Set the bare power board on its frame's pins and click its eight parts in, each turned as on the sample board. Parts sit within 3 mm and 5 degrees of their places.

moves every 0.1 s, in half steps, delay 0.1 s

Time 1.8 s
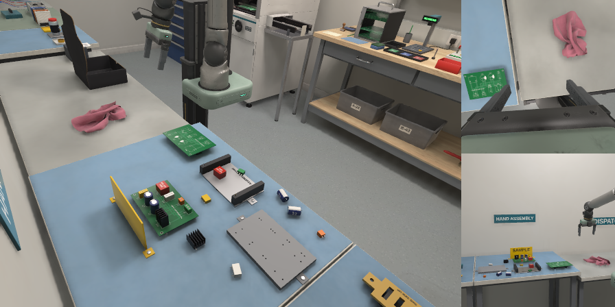C537 R432599517476597490439493579110e484516601

hold
R500496500
R500482500e500482500
R500466500e500464500
R500454500e500456500
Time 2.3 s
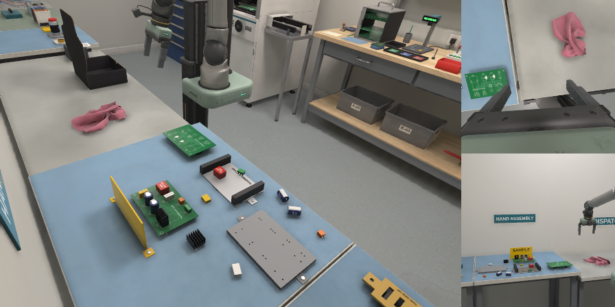C537 R432597517476597490439493579110e484515601

R500448500e500458502
R500454500e500460502
R500460500e500460500
R500460500e500460500
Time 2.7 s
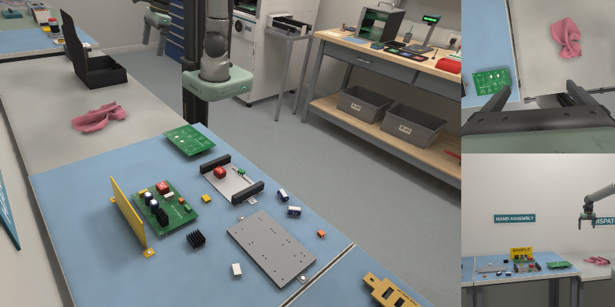C537 R432586517476597490439493579110e484505601

R500460500e500460500
R500466500e500460498
R500478500e500464496
hold
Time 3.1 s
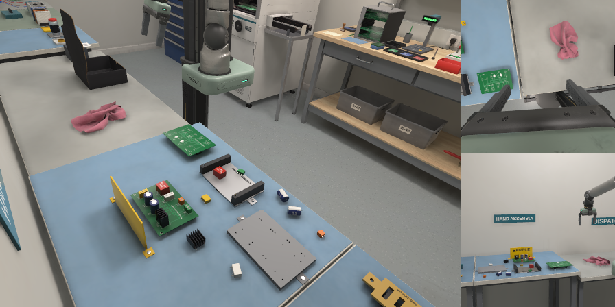C537 R432578517476597490439493579110e484496601

hold
hold
hold
hold
R507504476504500504500
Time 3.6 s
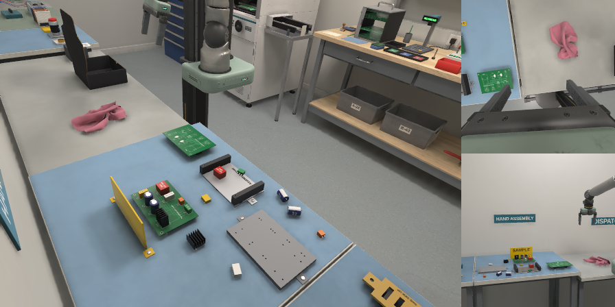C537 R432577517476597490439493579110e484494601

R515510447507500510500
R526520419509500514500
R537526404509500516500
R545530398507498516500
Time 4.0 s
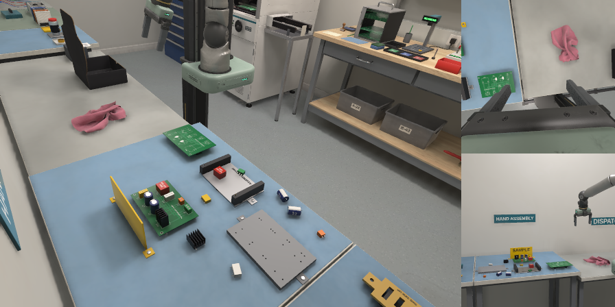C537 R435580507470595494439486578110e482495591

R551534401503498516460
R557536407499498514460
R563540409497498512460
R568542414497498512469
